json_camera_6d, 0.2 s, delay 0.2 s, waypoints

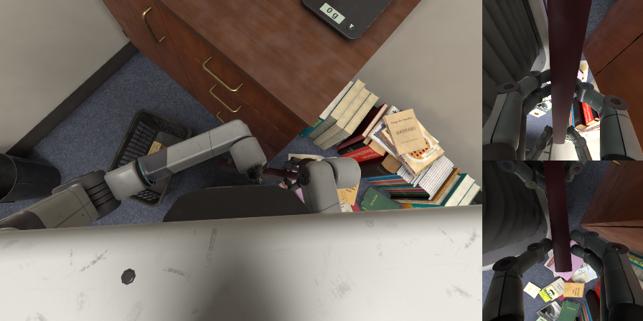R 163 47 732, -31 7 95, 23 -96 15, 23, tips 0 -22 145, 12 18 146, -12 19 146. L 63 33 758, 19 18 97, 19 -97 15, 17, tips 0 17 145, 12 -17 146, -12 -17 146. Camera 1237, 2 -15 -99
{"right": {"position": [0.163, 0.047, 0.732], "rotation": [-0.923, -0.260, -0.285, 0.227, -0.963, 0.145], "gripper": 0.023, "thumb": [0.000, -0.022, 0.145], "index": [0.012, 0.018, 0.146], "middle": [-0.012, 0.019, 0.146]}, "left": {"position": [0.063, 0.033, 0.758], "rotation": [-0.964, -0.153, 0.217, 0.187, -0.971, 0.147], "gripper": 0.017, "thumb": [0.000, 0.017, 0.145], "index": [0.012, -0.017, 0.146], "middle": [-0.012, -0.017, 0.146]}}

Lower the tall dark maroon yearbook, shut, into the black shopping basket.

{"right": {"position": [0.163, 0.047, 0.732], "rotation": [-0.921, -0.262, -0.288, 0.227, -0.962, 0.149], "gripper": 0.044, "thumb": [0.000, -0.032, 0.145], "index": [0.012, 0.029, 0.146], "middle": [-0.012, 0.029, 0.146]}, "left": {"position": [0.064, 0.032, 0.755], "rotation": [-0.964, -0.153, 0.217, 0.187, -0.971, 0.146], "gripper": 0.002, "thumb": [0.000, -0.009, 0.132], "index": [0.012, 0.004, 0.137], "middle": [-0.012, 0.006, 0.136]}}
